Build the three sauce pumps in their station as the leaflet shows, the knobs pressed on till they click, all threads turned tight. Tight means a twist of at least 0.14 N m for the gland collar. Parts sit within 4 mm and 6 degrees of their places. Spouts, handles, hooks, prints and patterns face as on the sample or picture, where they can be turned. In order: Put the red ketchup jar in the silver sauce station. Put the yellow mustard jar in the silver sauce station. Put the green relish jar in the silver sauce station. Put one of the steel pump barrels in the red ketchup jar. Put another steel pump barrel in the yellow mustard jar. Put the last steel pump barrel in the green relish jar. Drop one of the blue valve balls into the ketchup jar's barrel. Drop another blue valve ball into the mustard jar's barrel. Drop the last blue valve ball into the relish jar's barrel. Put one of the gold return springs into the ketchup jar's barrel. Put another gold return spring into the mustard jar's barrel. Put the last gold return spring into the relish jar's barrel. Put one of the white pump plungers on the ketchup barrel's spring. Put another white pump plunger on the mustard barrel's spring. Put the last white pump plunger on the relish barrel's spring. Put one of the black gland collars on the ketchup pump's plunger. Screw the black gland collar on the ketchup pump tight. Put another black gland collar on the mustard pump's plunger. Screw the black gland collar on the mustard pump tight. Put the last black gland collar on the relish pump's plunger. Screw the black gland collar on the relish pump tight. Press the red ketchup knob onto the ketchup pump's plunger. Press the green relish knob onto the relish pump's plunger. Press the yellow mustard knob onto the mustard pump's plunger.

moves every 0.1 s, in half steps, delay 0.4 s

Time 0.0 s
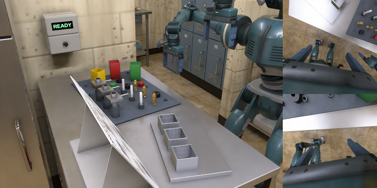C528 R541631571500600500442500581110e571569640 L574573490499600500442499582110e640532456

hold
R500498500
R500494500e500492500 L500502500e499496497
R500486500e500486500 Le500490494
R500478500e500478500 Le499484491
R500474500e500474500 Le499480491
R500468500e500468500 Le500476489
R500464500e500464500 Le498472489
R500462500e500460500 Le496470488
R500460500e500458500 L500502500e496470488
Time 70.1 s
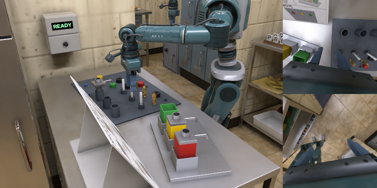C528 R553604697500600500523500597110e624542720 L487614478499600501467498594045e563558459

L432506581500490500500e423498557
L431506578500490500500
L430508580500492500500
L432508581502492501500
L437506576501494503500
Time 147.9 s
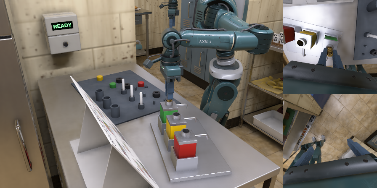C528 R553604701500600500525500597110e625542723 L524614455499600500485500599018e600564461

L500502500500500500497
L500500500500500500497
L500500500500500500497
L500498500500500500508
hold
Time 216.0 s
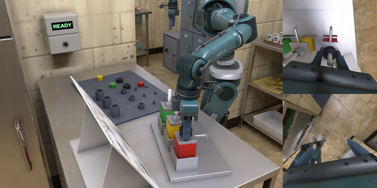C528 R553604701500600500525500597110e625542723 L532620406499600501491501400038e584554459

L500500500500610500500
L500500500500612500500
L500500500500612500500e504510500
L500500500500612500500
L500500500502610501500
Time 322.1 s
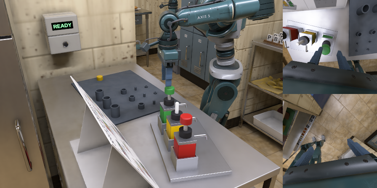C528 R553604701500600500525500597110e625542723 L521599460498600501485499599047e597536464

L442536582
L441538584500498500500
L441538584
L443538585
L441536584500498500500
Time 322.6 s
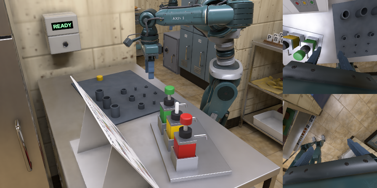C528 R553604701500600500525500597110e625542723 L505602481499600501484499599055e580542461

L441536584
L441536584501498503500e418562543
L443538585501498503500
L443538585500498500500
L441538584500498500500
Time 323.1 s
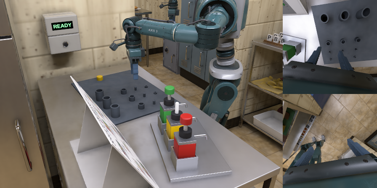C528 R553604701500600500525500597110e625542723 L490612504500600501482499598055e557560464

L441538584500498500500
L442538582
L442536582
L441536584499498502500
L441538584
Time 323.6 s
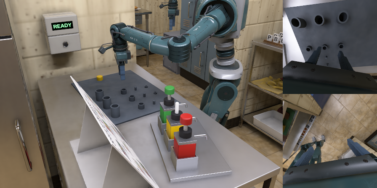C528 R553604701500600500525500597110e625542723 L474622526500600501480499598055e535576479

L444538583
L445534577502498501500
L455528562
L468520544
L483510522
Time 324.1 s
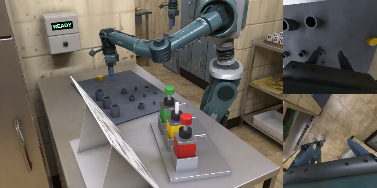C528 R553604701500600500525500597110e625542723 L458632549500600501479500598055e519584501

hold
hold
hold
B501499500
B505495498
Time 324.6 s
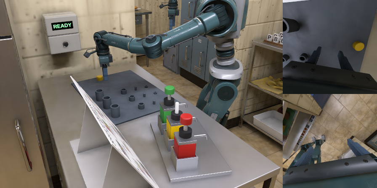C528 R553604701500600500525500597110e625542723 L450637561500600501478499597055e513585520

B513487494
B522479491
B527473489
B527473489
B524476490
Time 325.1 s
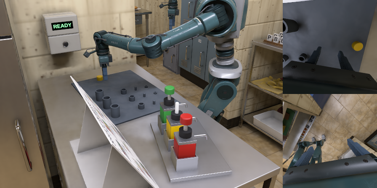C528 R553604702500600500525500597110e624542724 L449637563500600502478498598055e512585521

B516484493
B507493497
hold
hold
hold
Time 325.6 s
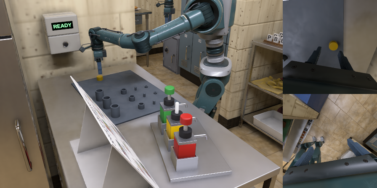C528 R547604721500600499529501596110e620542739 L438637586500600501482499598055e501585540

hold
hold
hold
L497512501
L495526502
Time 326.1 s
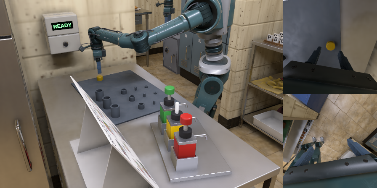C528 R547604722500600500529500596110e620542741 L438637587500600501482499598055e499585542

L495544502
L497552501
L500546500
L500532500
L500516500
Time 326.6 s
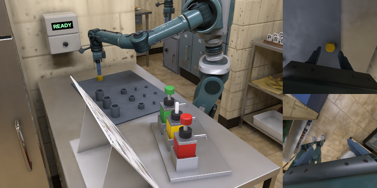C528 R547604722500600500529500596110e620542741 L437641587500600501482499598055e499585543

hold
hold
L500498500500500500469
hold
hold
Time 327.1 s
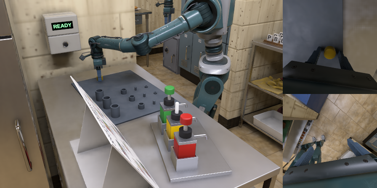C528 R547604722500600500529500596110e620542741 L437650587500600501482499598055e500589546

L500500500
hold
hold
hold
hold
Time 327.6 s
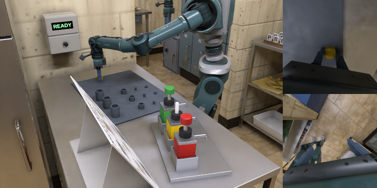C528 R547604722500600500529500596110e620542741 L437650587500600501482499598035e500589546

L511486483
L521470464
L533454440
L542444427
L546444418
L548448415
L550454411e544470406
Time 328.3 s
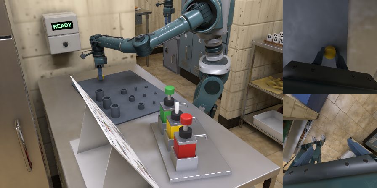C528 R547604722500600500529500596110e620542741 L440646582500600501482499598035e501589540

L552456407
L553462406
L550464407
L550466407
L550464407
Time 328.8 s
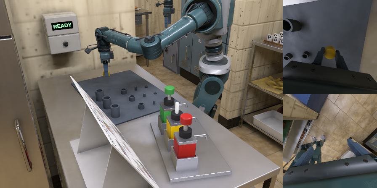C528 R547604722500600500529501596110e620542741 L453632559499600501482499598035e510584515

L551464405500500500500
L551466405
L552466407500502500500
L552466407
L553466406
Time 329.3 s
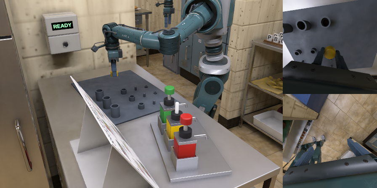C528 R547604722500600500529500596110e620542741 L466622534500600501482499598035e527573494

L551466405
L551464405
L552464407e571442498
L552464407e567456501
L553466406
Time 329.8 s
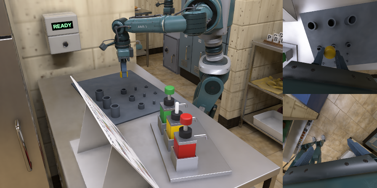C528 R547604722500600500529500596110e620542741 L480613509499600501483499599035e549552482

L555466407498500499500
L554466408
L554468408
L555474407
L557480406
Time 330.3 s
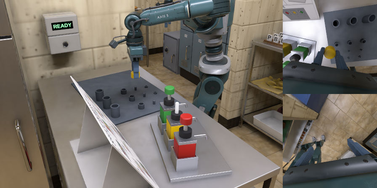C528 R547604722500600500529500596110e620542741 L494604484499600501483498599035e567537482

L560488405
L559500407
L559512407
L557522410
L557528415
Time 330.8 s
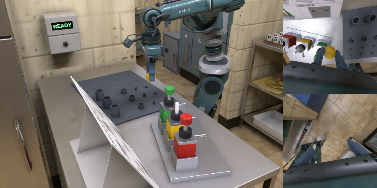C528 R547604722500600500529500596110e620542741 L509597459499600501483499599035e579532484

L546524432497502501500
L534518452
L517508475
hold
hold
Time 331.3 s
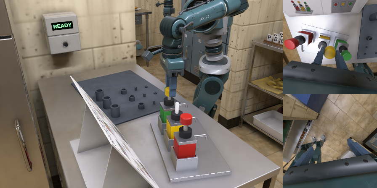C528 R547604722500600500529500596110e620542741 L525602435498600501483499599035e582535483

hold
L502502501
L504506500
L504510500
L502510501
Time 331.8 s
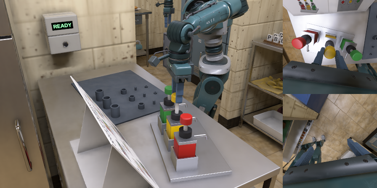C528 R547604722500600500529500596110e620542741 L528603431498600500484500599035e582537483

L500510500
L500512500
L500514500
L500520500
L500524500
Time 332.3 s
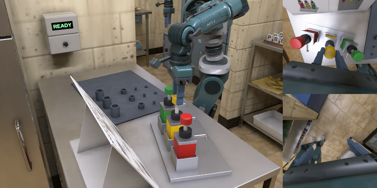C528 R547604722500600500529500596110e620542741 L529605431498600500484500599035e583538483

L500530500
L500534500
L496534498
L500520500
L499524502
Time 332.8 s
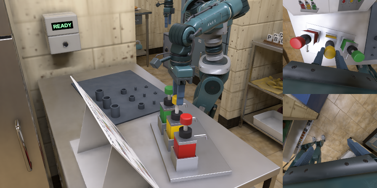C528 R547604723500600499529501596110e620542741 L529605431497600498484501599035e583538483

L498530499
L496534498
L497506496501500498500
hold
hold
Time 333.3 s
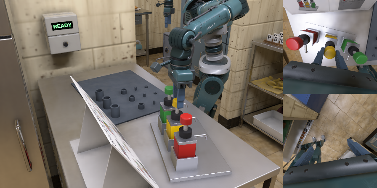C528 R548604723500600499529501596110e620542741 L529608431497600499484501599035e583539482

L500504500
hold
hold
L498502499
hold
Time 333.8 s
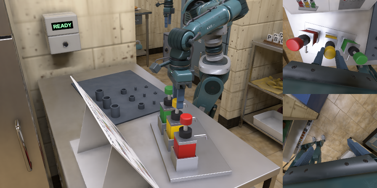C528 R547604722500600500529501596110e620542741 L529608431498600499484500599035e582539482

hold
hold
L500500500
hold
hold
hold
L500500500500500500512
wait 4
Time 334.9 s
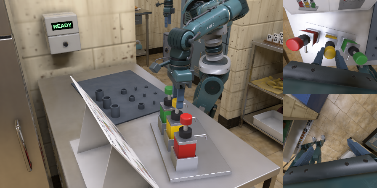C528 R547604722500600500529500596110e620542741 L529608431498600499484501599035e583539482

hold
L500482500502500501500
L500460500503500499533
L505444498
L514440498
L539452493
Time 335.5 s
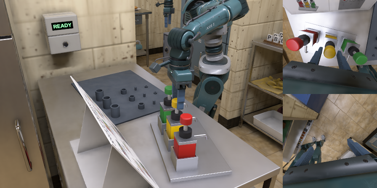C528 R547604722500600500529500596110e620542741 L529608431498600499484500599047e583539482

L562470489
L582488486502500501500
L589496485
L576500487
L554500492
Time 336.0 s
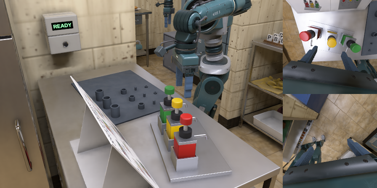C528 R547604722500600500529500596110e620542741 L535595430499600500484500599080e585535484

L527502496
hold
L500500500
hold
hold
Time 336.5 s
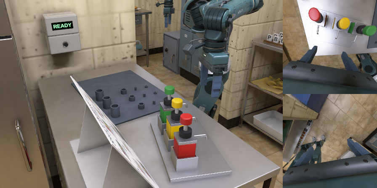C528 R547604722500600500529500596110e620542741 L553594427498600501484499599080e597535487

hold
hold
hold
hold
hold
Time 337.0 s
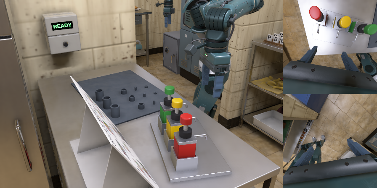C528 R547604722500600500529500596110e620542741 L553594427498600501484499599080e597535488

hold
hold
hold
hold
hold
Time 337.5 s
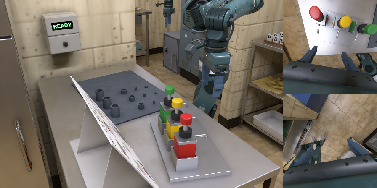C528 R547604722500600500529500596110e620542741 L553594427498600501484499599080e597535488

done
